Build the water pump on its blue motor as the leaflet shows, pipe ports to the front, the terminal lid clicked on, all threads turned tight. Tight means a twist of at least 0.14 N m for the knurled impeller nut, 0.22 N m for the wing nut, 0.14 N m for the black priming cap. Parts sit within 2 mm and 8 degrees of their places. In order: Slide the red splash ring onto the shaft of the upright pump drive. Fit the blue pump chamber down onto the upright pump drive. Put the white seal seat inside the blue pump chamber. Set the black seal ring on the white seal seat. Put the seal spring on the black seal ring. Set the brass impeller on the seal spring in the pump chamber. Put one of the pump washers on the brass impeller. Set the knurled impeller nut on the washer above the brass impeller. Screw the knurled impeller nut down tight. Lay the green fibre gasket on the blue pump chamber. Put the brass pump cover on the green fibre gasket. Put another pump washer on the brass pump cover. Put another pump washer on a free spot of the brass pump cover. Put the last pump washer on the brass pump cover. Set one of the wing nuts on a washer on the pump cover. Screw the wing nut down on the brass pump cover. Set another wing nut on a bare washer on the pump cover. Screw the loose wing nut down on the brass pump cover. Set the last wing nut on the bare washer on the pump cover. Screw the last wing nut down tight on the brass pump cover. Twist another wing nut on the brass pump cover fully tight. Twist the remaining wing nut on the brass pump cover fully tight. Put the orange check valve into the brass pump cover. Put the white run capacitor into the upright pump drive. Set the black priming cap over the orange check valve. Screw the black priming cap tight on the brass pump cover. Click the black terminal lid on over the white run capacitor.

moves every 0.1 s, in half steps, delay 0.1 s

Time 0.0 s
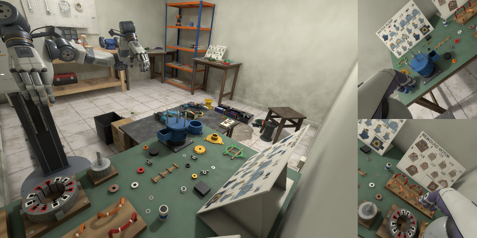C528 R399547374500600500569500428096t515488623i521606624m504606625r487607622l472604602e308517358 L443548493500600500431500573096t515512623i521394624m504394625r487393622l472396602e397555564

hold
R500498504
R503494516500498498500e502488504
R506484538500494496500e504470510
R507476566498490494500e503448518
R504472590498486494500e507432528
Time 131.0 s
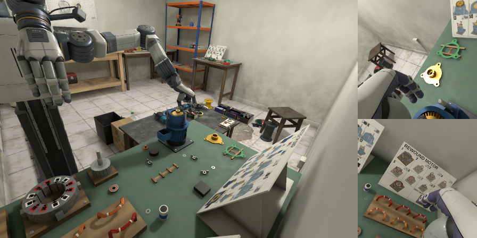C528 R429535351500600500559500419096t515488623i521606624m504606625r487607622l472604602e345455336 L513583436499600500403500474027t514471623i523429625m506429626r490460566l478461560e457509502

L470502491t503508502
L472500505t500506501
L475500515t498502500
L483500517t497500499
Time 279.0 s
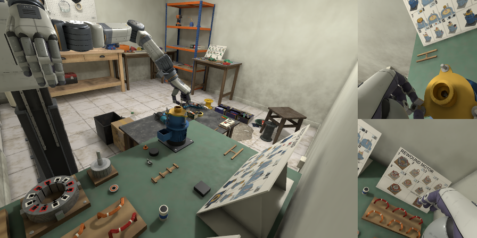C528 R429524351501600500559500419096t515488623i521606624m504606625r487607622l472604602e345445336 L508583448500600500404500527004t517467606i518441608m507456568r490459560l479460554e438503516

Li501505498m500500499r500500499l500499499
Li501504498
Li500503498
Ll500500501
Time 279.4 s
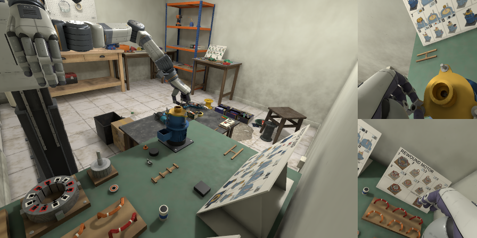C528 R429524351501600500559500419096t515488623i521606624m504606625r487607622l472604602e345445336 L508583448500600500404500527003t517467606i519442608m507456567r490459559l478459554e438503516

L498500500m500500501r500500501
hold
hold
L500502500
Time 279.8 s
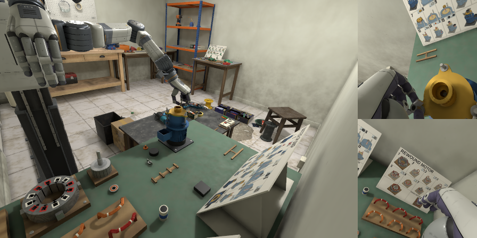C528 R429524351501600500559500419096t515488623i521606624m504606625r487607622l472604602e345445336 L508583448500600500404500527003t517467606i518442607m507456568r490459560l478459555e438503516

hold
L500500500
hold
hold
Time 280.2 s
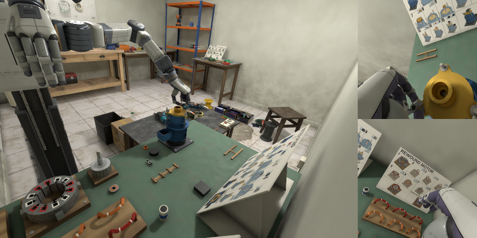C528 R429524351501600500559500419096t515488623i521606624m504606625r487607622l472604602e345445336 L508583448500600500404500527003t517467606i518442607m507456568r490459560l478459555e438503516

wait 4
L498498502
L496498502
hold
hold
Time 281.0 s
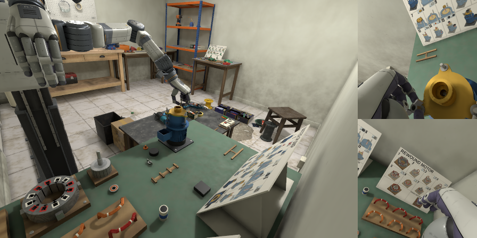C528 R429524351501600500559500419096t515488623i521606624m504606625r487607622l472604602e345445336 L508583448500600500404500527004t517467606i518441608m507456568r490459560l478459555e438503516

hold
L500500502i501504498r500500499
L502500502t500498499i501505498m500500499l501500499
Lm500500498r500499498l501500498
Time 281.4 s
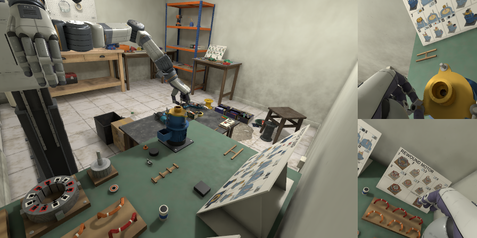C528 R429524351501600500559500419096t515488623i521606624m504606625r487607622l472604602e345445336 L508583448500600500404500527004t517467606i518441608m507456568r490459560l478459555e438503516

Lm500500497r500499498
Lt500500499i500503499m500500499
Li500503498m500500501r500500501l500500501
hold
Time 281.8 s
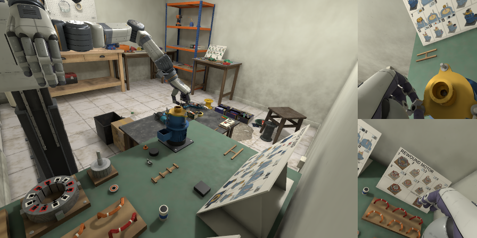C528 R429524351501600500559500419096t515488623i521606624m504606625r487607622l472604602e345445336 L508583448500600500404500527003t518467606i518442608m507456565r490458558l479459553e438503516

hold
L498500498t500499500
hold
L498500498
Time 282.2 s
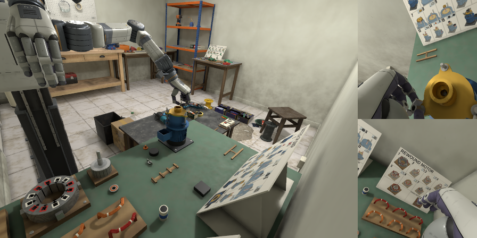C528 R429524351501600500559500419096t515488623i521606624m504606625r487607622l472604602e345445336 L508583448500600500404500527003t518467606i518442608m507456567r490458560l479459554e438503516

hold
Lt499500500m500500501
hold
Lr500501501l500500501
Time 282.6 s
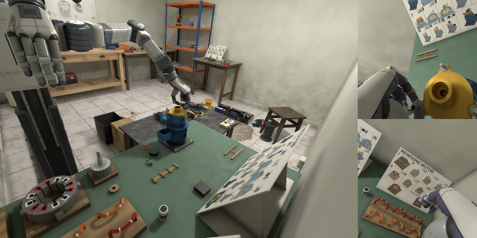C528 R429524351501600500559500419096t515488623i521606624m504606625r487607622l472604602e345445336 L508583448500600500404500527003t518467606i518442608m507456567r490458560l479459554e438503516

hold
hold
L498502500504500496500
L498502498506500490500
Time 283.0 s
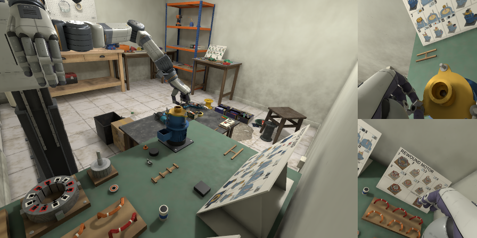C528 R429524351501600500559500419096t515488623i521606624m504606625r487607622l472604602e345445336 L508583448500600500404500527004t517467606i518442607m507456567r490459560l478459555e438503516

L498500498508500488500
L498500500508500488500
L498500500508500488500
L500500500508500488500
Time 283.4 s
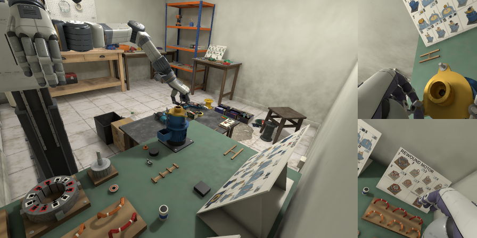C528 R429524351501600500559500419096t515488623i521606624m504606625r487607622l472604602e345445336 L508584448507600506404506527004t517467606i518442607m507456567r490459561l478459555e438505516

L500500500
hold
hold
L500504500
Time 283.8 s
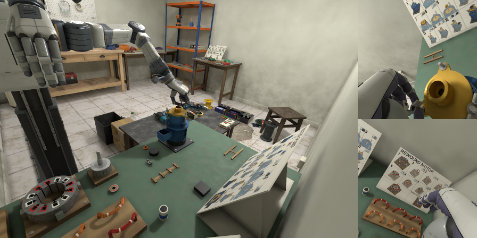C528 R429524351501600500559500419096t515488623i521606624m504606625r487607622l472604602e345445336 L508584448511599509404509527003t517467606i518442607m507456567r490459561l478459555e439505516

L500506500
L500508500
L500506500
L500504500
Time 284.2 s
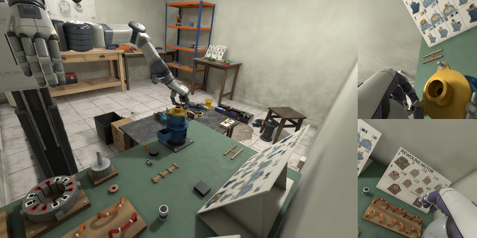C528 R429524351501600500559500419096t515488623i521606624m504606625r487607622l472604602e345445336 L508585448511599509404509527003t517467606i518442607m507456567r490459561l478459555e439505516

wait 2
Li500501500
Li500501500
Lt500502500i500498500
Lt500505500i500496499
Lt499511500i498487500m500500502r500500501l500500501
